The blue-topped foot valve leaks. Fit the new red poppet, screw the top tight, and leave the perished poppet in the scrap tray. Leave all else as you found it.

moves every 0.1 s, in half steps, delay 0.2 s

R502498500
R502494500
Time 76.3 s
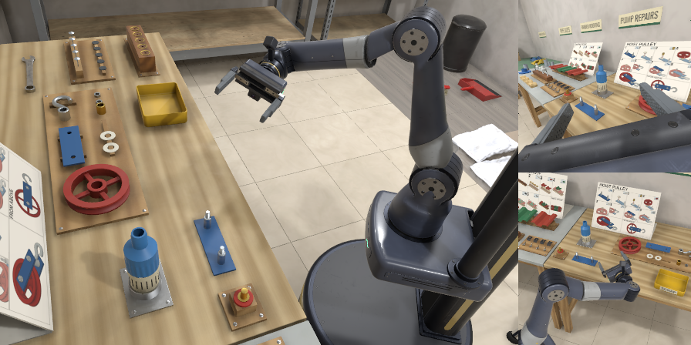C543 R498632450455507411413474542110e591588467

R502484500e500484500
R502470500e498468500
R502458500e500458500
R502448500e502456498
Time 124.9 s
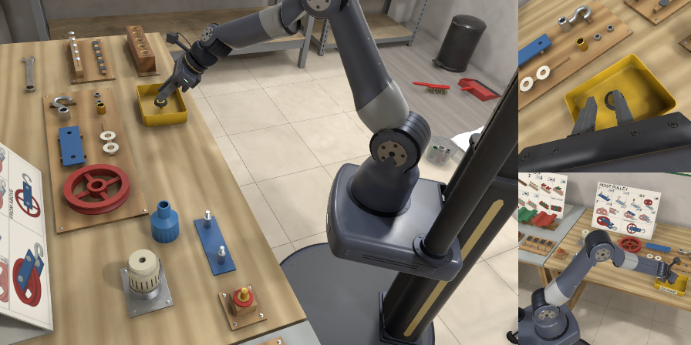C543 R444666504435575496494500600028e541571471

R539458410500478500500
R542470405500478498500
R545482401500478498500
R543492399498476500500
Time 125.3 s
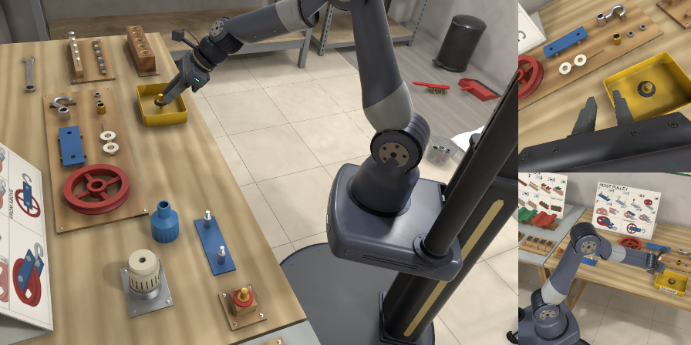C543 R452657485436576487480499598037e550562462

R543498401498476500500
R545500401500476498500
R545498399500476498500
R545500401498476500500
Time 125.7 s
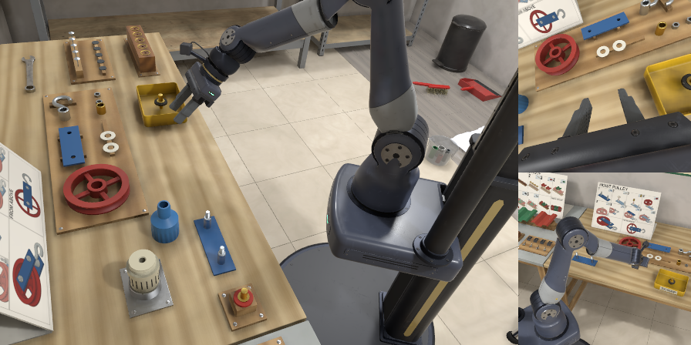C543 R463656460440576475461499592045e557557454

R545500403498476500500
R545500401500476500500
R545498399500476500500
R545498403500476498500
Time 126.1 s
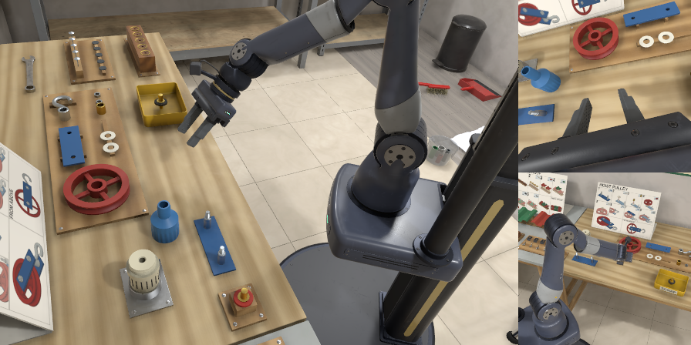C543 R472656438446576465445499584045e564554447

R545500401500476498500
R545500401498476500500
R545498403498478500500
R547498403500476500500
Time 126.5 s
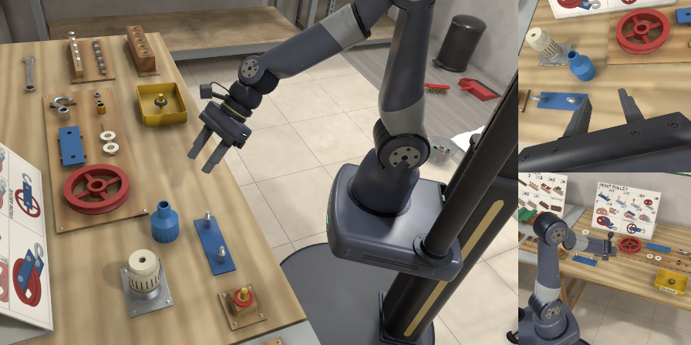C543 R480656419452577457433499574045e569552442

R547498401500476500500
R545498403498476498500
R545500403498476498500
R544500405500478500500
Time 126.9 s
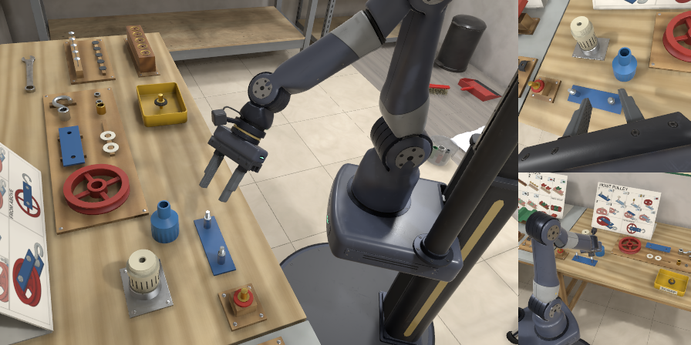C543 R490656397461577450421500561045e572551437

R547500403500478500500
R547502403500476500500
R542506407500476500500
R541510412498478498500
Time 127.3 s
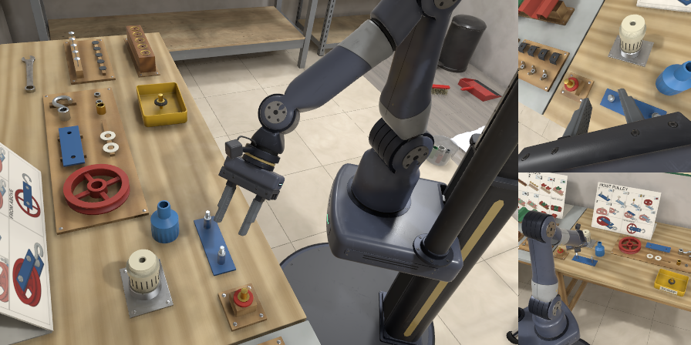C543 R501657374471578444411499545045e573551433

R534510425498482498500
R525510446498486500500
R518508465500492500500
R508504483500496500500
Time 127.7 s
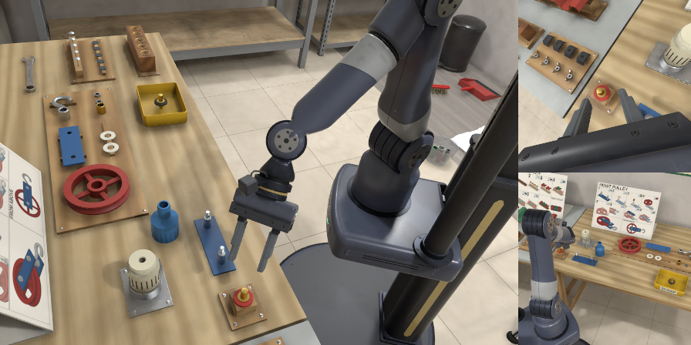C543 R507659360478578441406500534045e570553427

hold
R500500502
hold
R500500500500500500483
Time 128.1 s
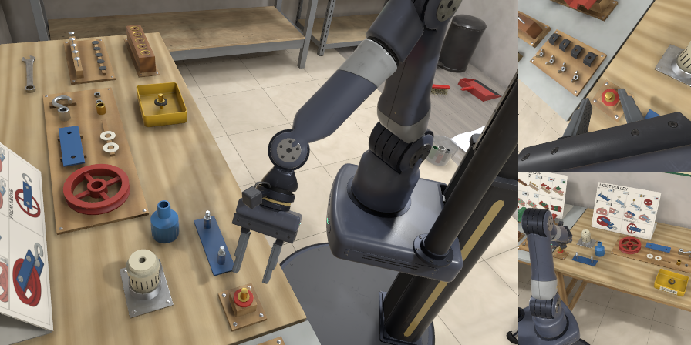C543 R508660357480578441405500532045e569553425

R498510498
R495522493
R492532488498500500500
R492532488
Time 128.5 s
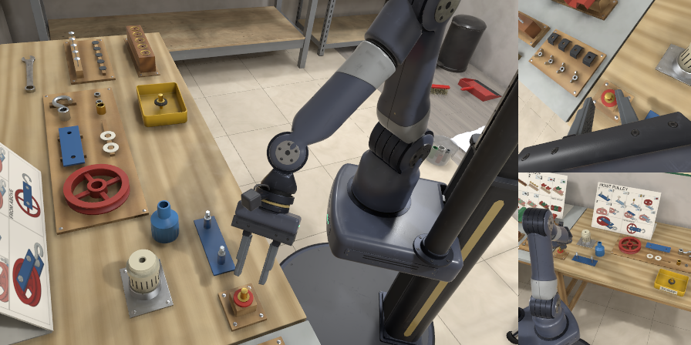C543 R508663356480578441405500532028e567554423

R494528491
R495520493
R497512495
hold
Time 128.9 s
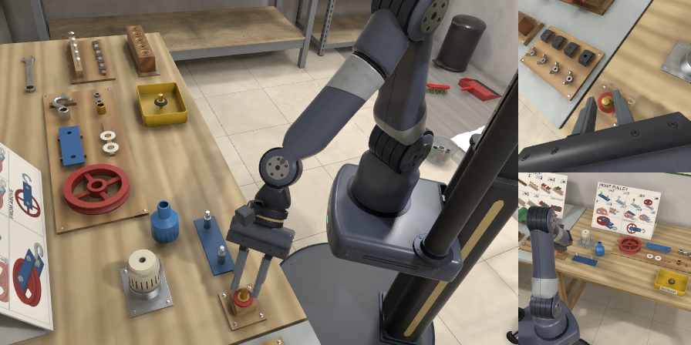C543 R506669354480578441405500532028e561557419

R502498502
R502498502500500500472
hold
hold
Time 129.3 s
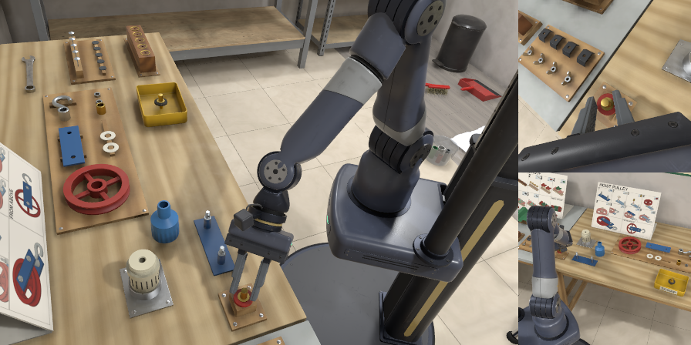C543 R506670353480578441405500533027e561557419

hold
R502498502
hold
hold
hold
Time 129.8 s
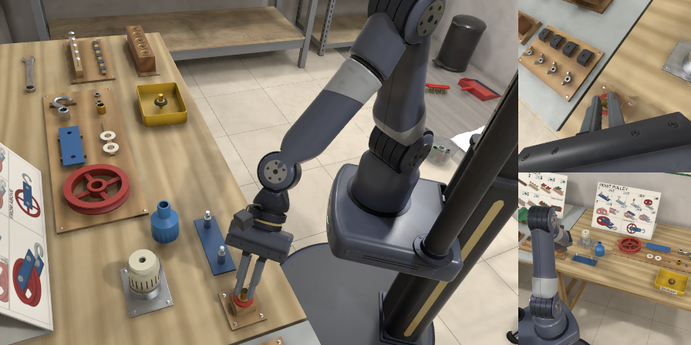C543 R506670353480578441405500533012e561557419

R500478502
R500458502
R502452502
R502456502
R502472502
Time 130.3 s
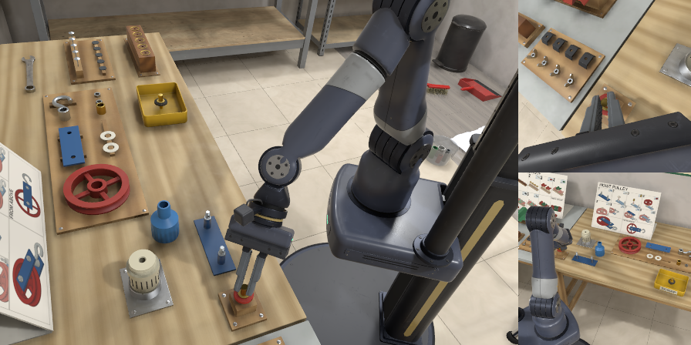C543 R506663353480578441405500533012e565555422

hold
hold
R493480503
R485458503500502502500
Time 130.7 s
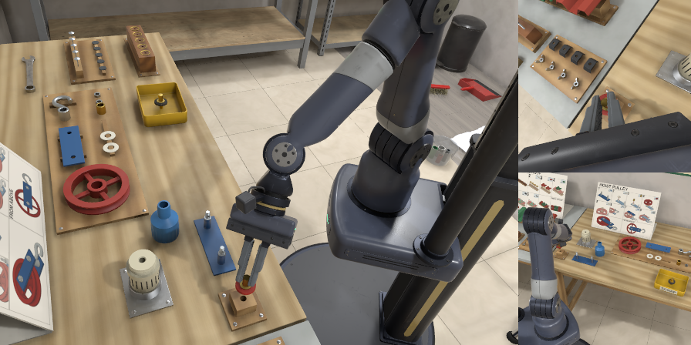C543 R506659353480578441405500533012e567554423

R474440507500504500500
R460432508500508500500
R436438511500510500500
R417452516500512500500
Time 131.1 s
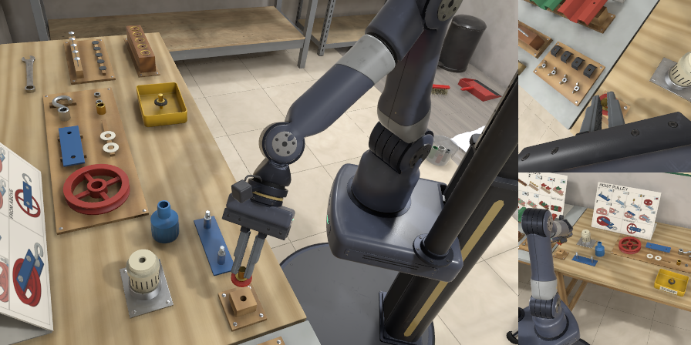C543 R501650354478578441406500534012e571552427

R405472517500516500500
R403490517500518502500
R398500518500516502500
R402504519500516502500
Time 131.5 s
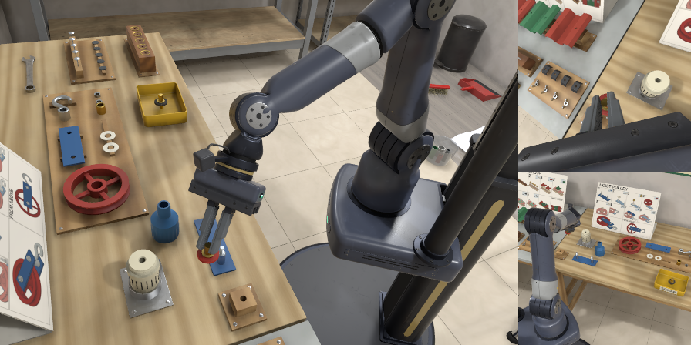C543 R483641357473578444410500544012e563555425

R413514517500514500500
R432524512500512502500
R458530508500508502500
R485526505
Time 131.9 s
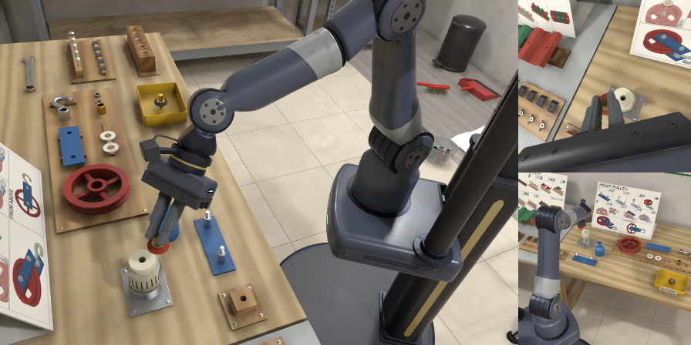C543 R463644361467578447415500553012e551561422

R497516504
hold
hold
hold
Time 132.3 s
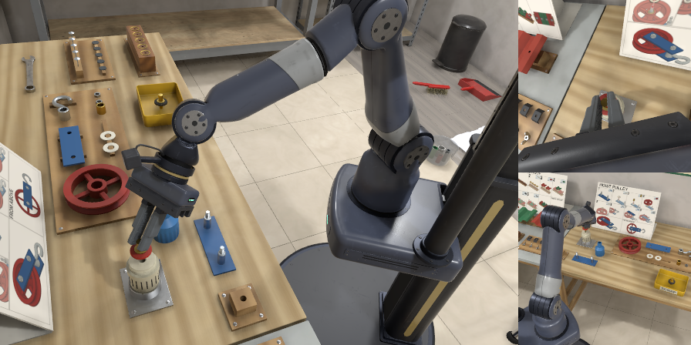C543 R459649361465578448417500555012e548562422

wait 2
R502502500
R502506500
R502508502
R502508502
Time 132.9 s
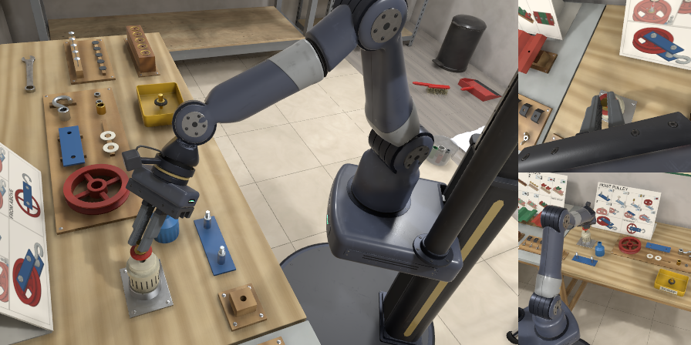C543 R459650361465578448417500555012e548563421

R502510502
R502510502
R502508502
R502508502
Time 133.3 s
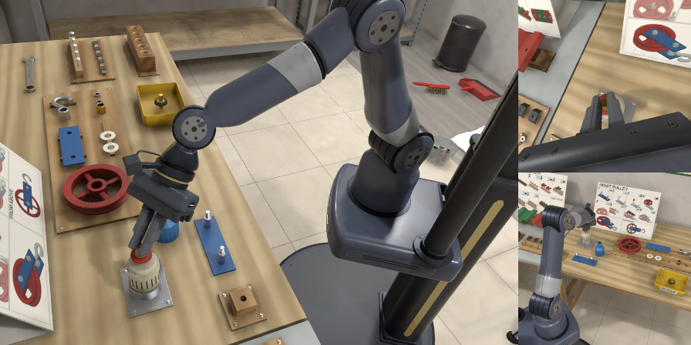C543 R459652361465578448417500555012e547563421

R502510502
R502510502
R502508502
R502508500
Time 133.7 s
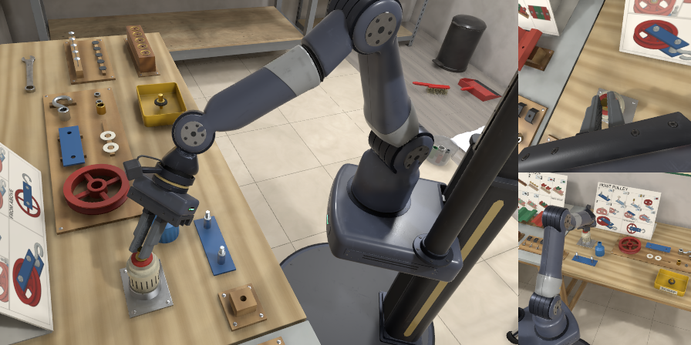C543 R459655361465578448417500555012e546564421

hold
R502498502500500500500
hold
hold
R502498500
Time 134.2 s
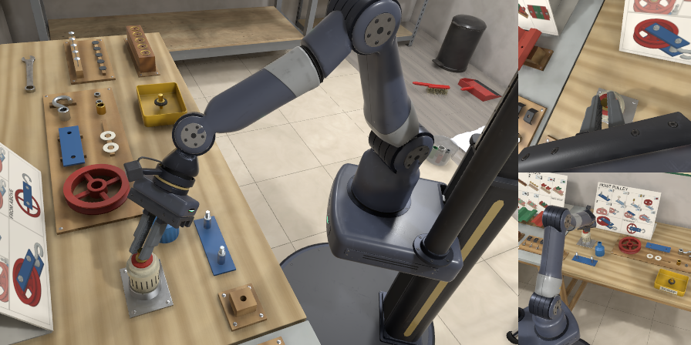C543 R459655361465578448417500555012e546564421

hold
hold
R502498502500500500520
hold
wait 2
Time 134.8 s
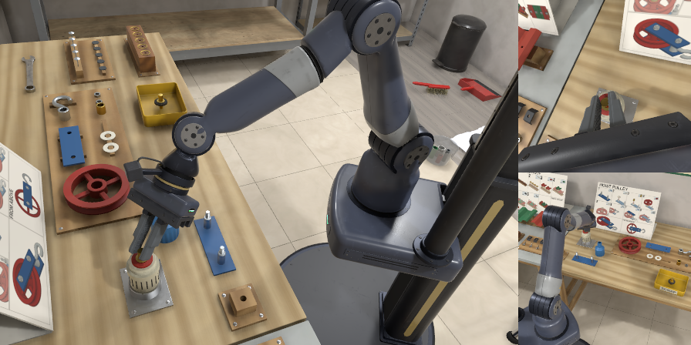C543 R459655361465578448417500555028e546564421

R502498500
hold
hold
R501496504
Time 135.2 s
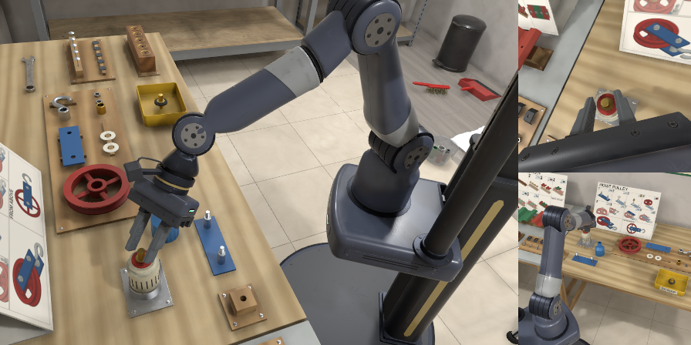C543 R459655361465578448417500555032e546564421

R504480511502498498500
R506464522505494497540
R508460542511490494540
R512468562517484489540
R513488576521480488540
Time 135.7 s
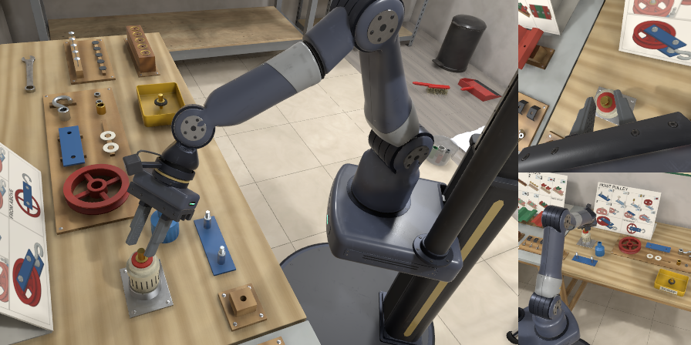C543 R460650364468580449415500553038e548562423

R513510584525478489539
R513520586525478489500
R515520587525478489500
R512518580524480491500
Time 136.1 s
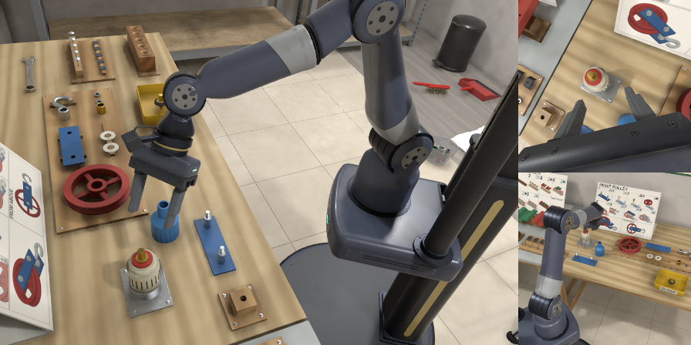C543 R462649381482589459408499540074e547562428

R510514569522484494500
R509510553515488495500
R507506536511492496500
R504504519
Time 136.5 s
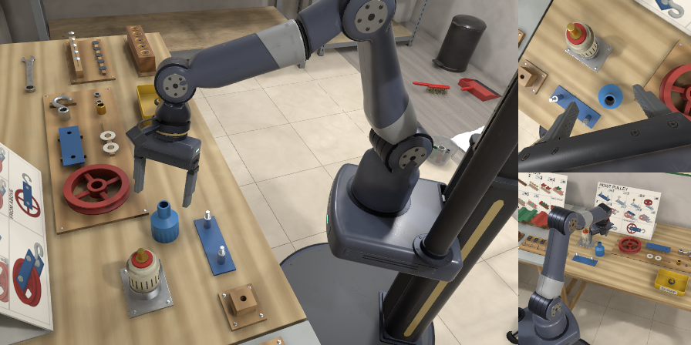C543 R464653397492596472404500526090e545562430

R503500507502498500500
hold
hold
R500508498504496499495
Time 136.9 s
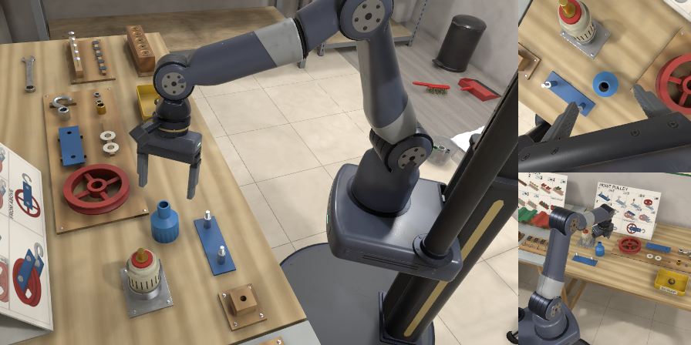C543 R465654400494597476403500523090e545563431

R501516496509490498500
R499524494513484499500
R499530494515480499500
R500536492519478498500
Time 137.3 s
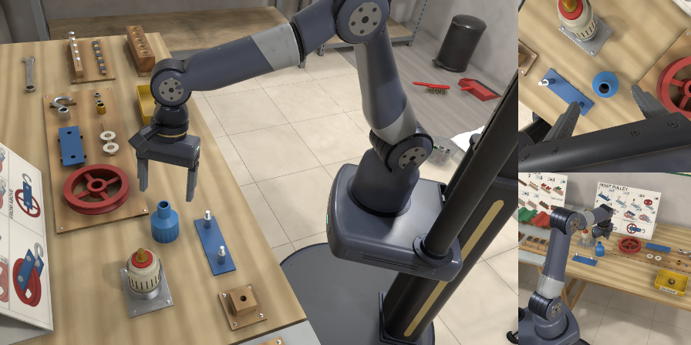C543 R465657399497598481401500516085e542564429

R498538491519478498487
R498542491518480500500
R499544494514482501500
R501546496510488502500
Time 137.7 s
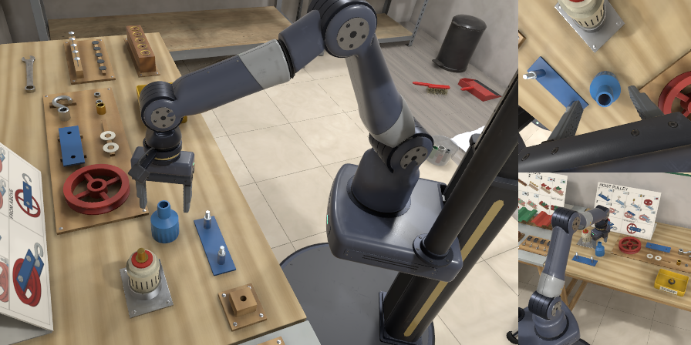C543 R464666397500600495400500500072e537569423

R500548498506492501500
R500540500
R502530502
R502516502
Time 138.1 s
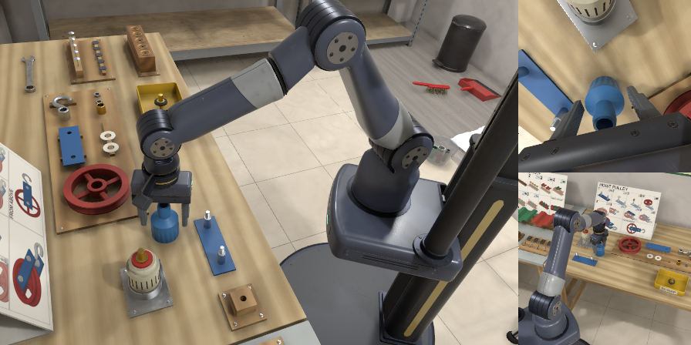C543 R464676396500600500400500493072e533574420

hold
hold
R502496500500500500475
hold
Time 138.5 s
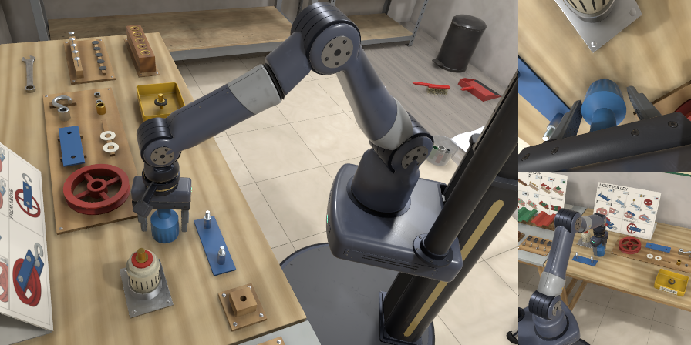C543 R464678396500600500400500493072e532574420

hold
hold
hold
hold
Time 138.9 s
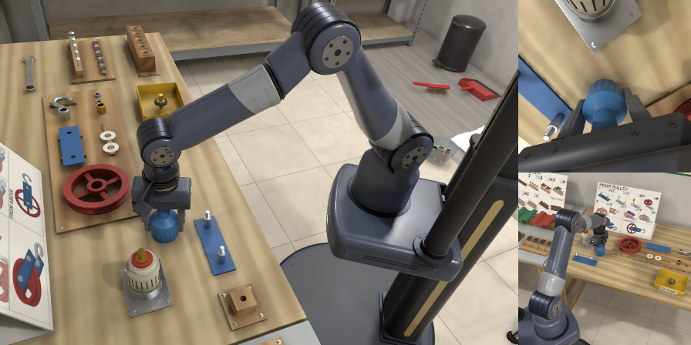C543 R464678396500600500400500493057e532574420

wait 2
R502488502500494500500
R502474502500484500500
R502460502500476500500
R504452503500470500500
R504448501500468500500
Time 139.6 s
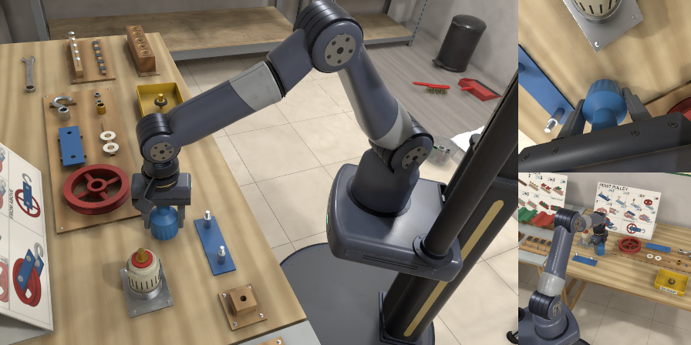C543 R464674396500600500401500483057e534573420

R502448500500468500500
R502454502500470500500
R502464502500478500500
R502480502500488500500
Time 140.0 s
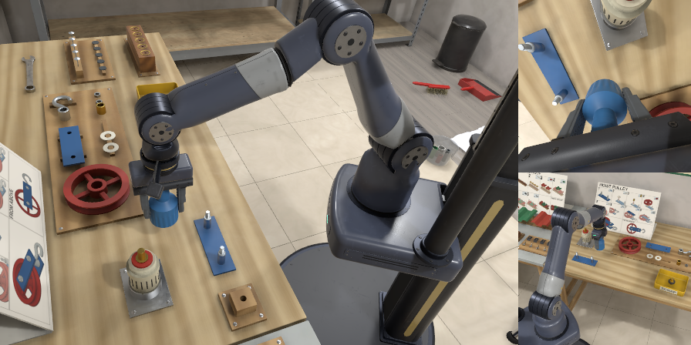C543 R464663396500600500408500460057e537569422

hold
hold
hold
R502480492498494500500
R500460482498484500500
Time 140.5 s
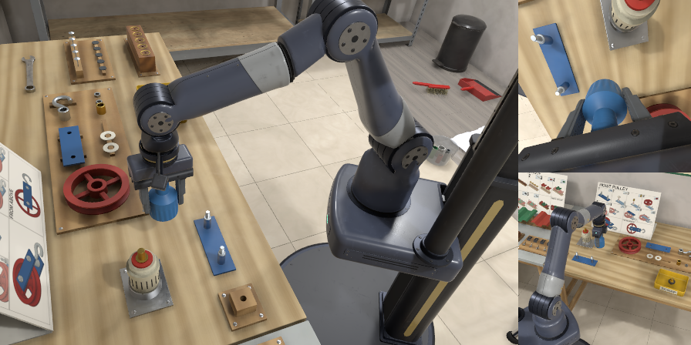C543 R464661396500600500411500455057e538569422

R500444471500476500500
R498440459500472500500
R497448444500466500500
R496464432500464500500
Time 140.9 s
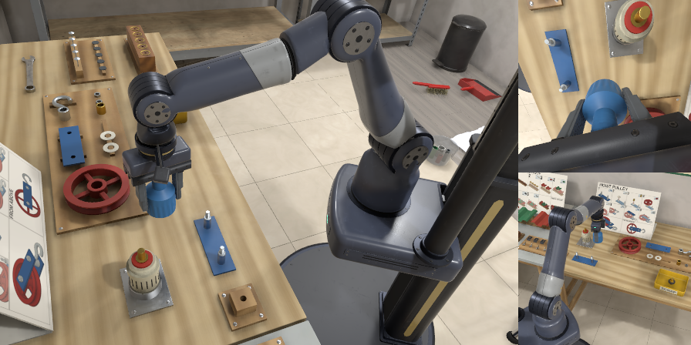C543 R463650390500600500419500441057e539568420

R494482421500464500500
R493494417500464500500
R494500421500468500500
R494506431498472500500
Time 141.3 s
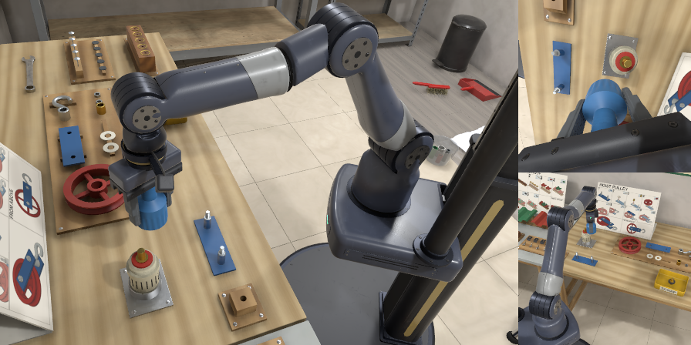C543 R461646373500600500438501422057e536574412

R497520454498482502500
R499534477500490502500
R502536492
R502534498
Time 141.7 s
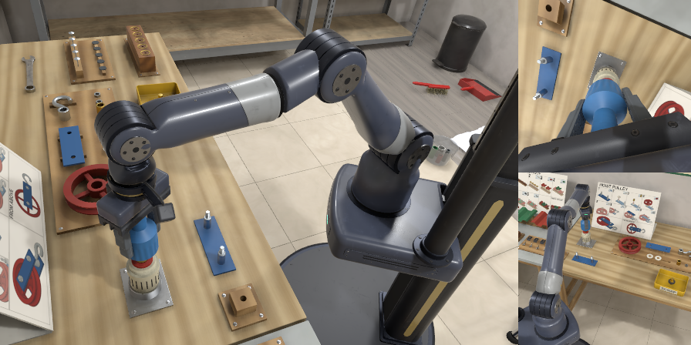C543 R460651362500600500451500413057e533580405

R502518502
hold
hold
hold
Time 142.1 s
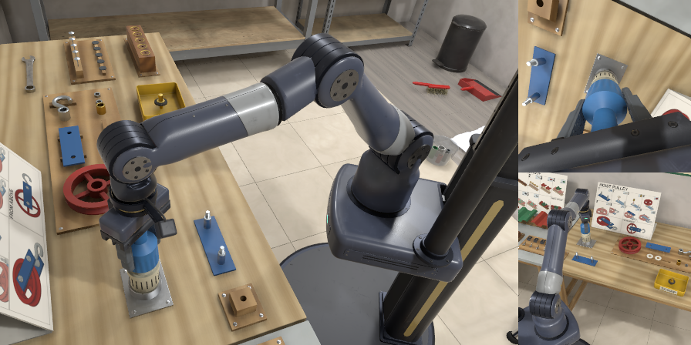C543 R460655362500600500451500413057e532581405

hold
hold
R502496502
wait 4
R502502500
R502506500
R502508500
R502508502
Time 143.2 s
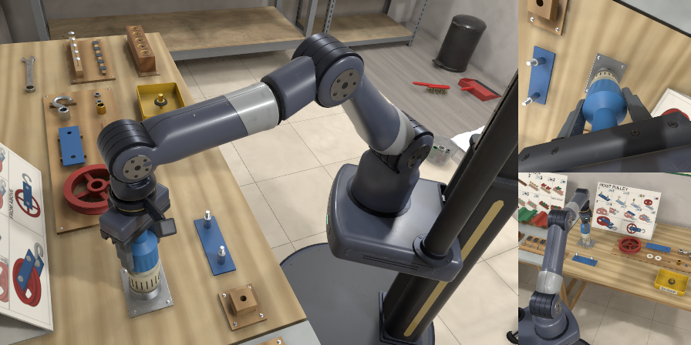C543 R460656362500600500451500413057e532581405

R502510502
R502510500498500500500
R502498500500500500500
hold
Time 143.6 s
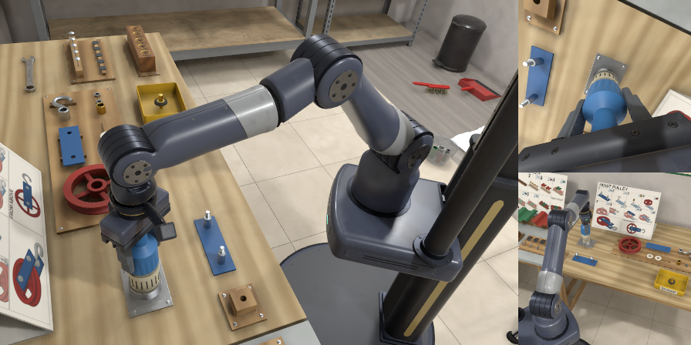C543 R460658362500600500451500413057e532581405

hold
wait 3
R502498500498524500500
R502498500498552500500
R502498500500574500500
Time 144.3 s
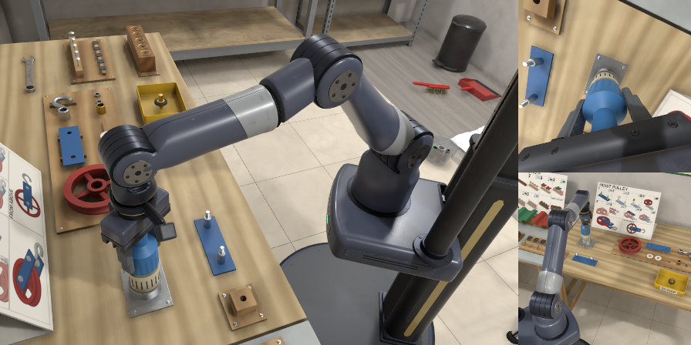C543 R460658362500600500449500414057e532581405

R502500500500588500500
R502500500500594500500
R502502500500596500500
R502502500500598502500
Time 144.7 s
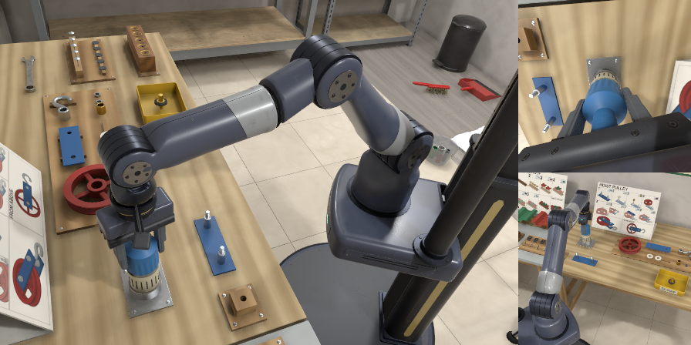C543 R460658362500600500406500465057e532582405

R504502501500596502500
R504502501500596502500
R504502501500594502500
R504502501500580502500
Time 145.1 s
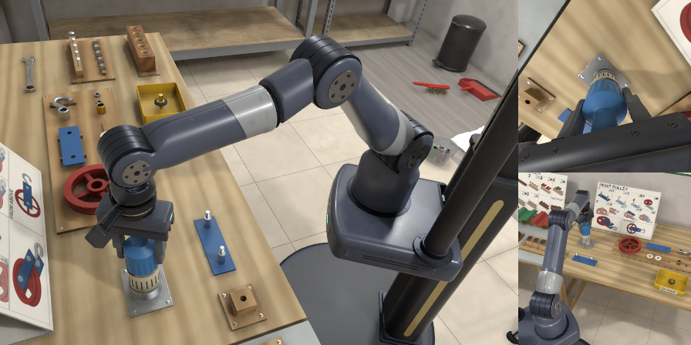C543 R460658362500600500404500528057e532582405

R504502501500562502500
R504502501500536500500
hold
hold
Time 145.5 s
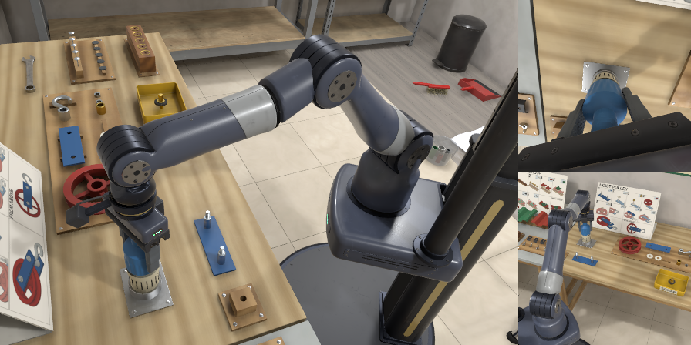C543 R460658362500600500432500573057e531582405

R504500501502500500511
R504498503502498500500
R502498502500474502500
R501496504500444500500
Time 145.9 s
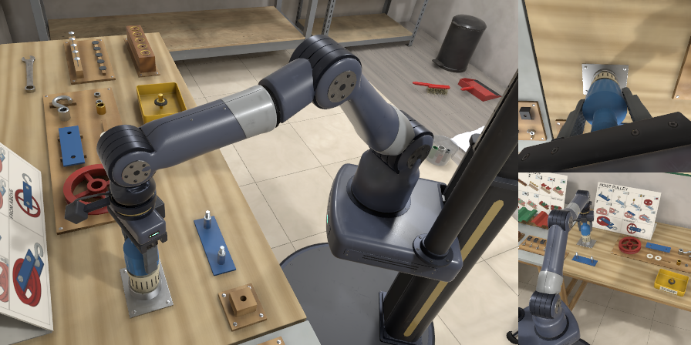C543 R460658362500600500434500575068e532582405

R502498502500418500500
R502498502500400500500
R502498502500394500500
R502498500500390500500
